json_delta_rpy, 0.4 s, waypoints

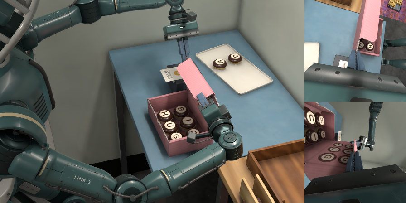R 594 -49 1019, -4 100 0, -42 -1 91, 2. L 620 183 1003, 2 -58 -82, -100 -3 -1, 2. Base. Camera 202 -1006 1877, 19 74 -65, 97 -25 -1

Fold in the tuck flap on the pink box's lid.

{"right": {"position": {"x": 4.3, "y": 1.2, "z": -2.2}, "rotation": {"roll": 0.5, "pitch": -10.0, "yaw": -0.7}, "grip": 0.11}, "left": {"position": {"x": -1.3, "y": -0.2, "z": -1.9}, "rotation": {"roll": 0.5, "pitch": 0.5, "yaw": -0.4}, "grip": 0.03}, "base": {"forward": 0.2, "left": 0.0, "turn_left": 0.0}}
